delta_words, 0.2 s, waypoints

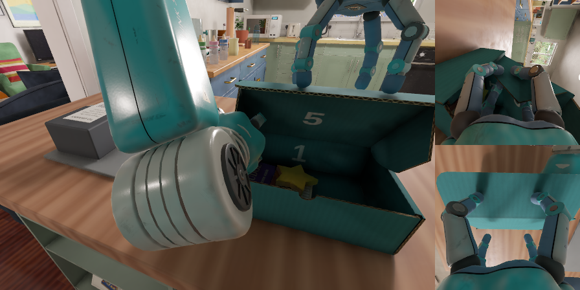R 146 59 251, -6 98 -21, -46 16 87, 100, tips 0 -56 123, 56 0 123, 0 57 123, -56 0 123. L 40 157 292, 28 30 91, -65 -65 40, 14, tips 0 16 122, 18 0 121, 0 -11 120, -11 0 120. Base. Head 20 31. Camera 1105, 0 52 85, 100 0 0

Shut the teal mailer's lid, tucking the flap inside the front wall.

R right 0 tipaway 0 close 1t500500501i499500501m500500500r500500500 L right 0 close 5t500497498i498500499m500501500r501500500 B500500500
